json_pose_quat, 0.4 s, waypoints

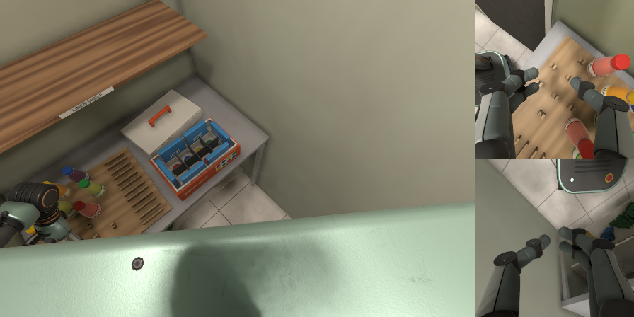R 182 -236 837, 15 0 -99, -1 100 0, 12, tips 0 -15 146, 12 14 147, -12 14 147. L 195 542 963, -45 22 -87, 32 94 7, 45, tips 0 32 146, 12 -30 147, -12 -30 146. Base. Camera 109 -2 1669, 44 -5 -90, -10 -100 0
{"right": {"position": [0.182, -0.236, 0.837], "rotation": [0.075, -0.003, 0.997, 0.000], "gripper": 0.012, "thumb": [0.000, -0.015, 0.146], "index": [0.012, 0.014, 0.147], "middle": [-0.012, 0.014, 0.147]}, "left": {"position": [0.195, 0.542, 0.963], "rotation": [0.248, -0.148, -0.954, -0.075], "gripper": 0.045, "thumb": [0.000, 0.032, 0.146], "index": [0.012, -0.030, 0.147], "middle": [-0.012, -0.030, 0.146]}, "base": [0.000, 0.000, 0.000]}

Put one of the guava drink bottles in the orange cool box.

{"right": {"position": [0.182, -0.237, 0.837], "rotation": [0.075, -0.003, 0.997, 0.001]}, "left": {"position": [0.195, 0.541, 0.963], "rotation": [0.250, -0.148, -0.954, -0.076]}, "base": [-0.022, 0.011, 0.059]}
